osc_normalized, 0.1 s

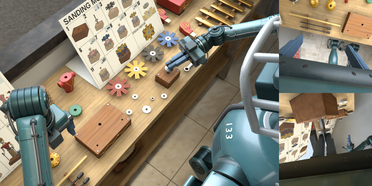R 441 -192 86, 35 90 -26, -93 36 -1, 7. L 442 332 254, 0 0 -100, 0 -100 0, 110. Base. Camera 93 438 952, 34 -44 -83, -77 -63 2

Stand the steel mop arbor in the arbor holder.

[0.001, 0.000, -0.013, 0.000, 0.000, 0.000, 1.00, 0.000, 0.000, 0.000, 0.000, 0.000, 0.000, -1.00, 0.000, 0.000, 0.000]
